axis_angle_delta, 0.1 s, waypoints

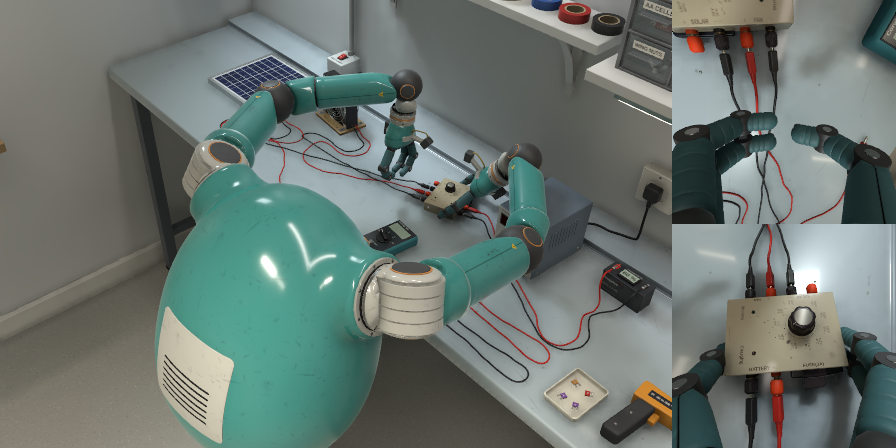R 599 59 20, -9 63 -77, 99 17 3, 103, tips 0 -60 146, 12 60 147, -12 61 146. L 534 195 56, -13 -2 -99, -99 -9 14, 12, tips 0 15 129, 12 -14 130, -12 -14 131. Base. Camera -608 -735 1147, 54 54 -65, 70 -72 -1

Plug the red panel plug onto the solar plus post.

right position: -0.2 0.0 -0.4; rotation: -0.10 0.95 -0.30 1.4; gripper: 8.9; thumb: 0.0 4.5 -0.4; index: 0.0 -4.0 -0.3; middle: 0.0 -4.0 -0.1
left position: -2.8 1.4 -0.2; rotation: -0.11 0.71 0.70 1.9; gripper: 1.2; thumb: 0.0 0.1 0.1; index: 0.0 -0.1 0.0; middle: 0.0 -0.2 0.0
base: 0.0 0.0 0.0
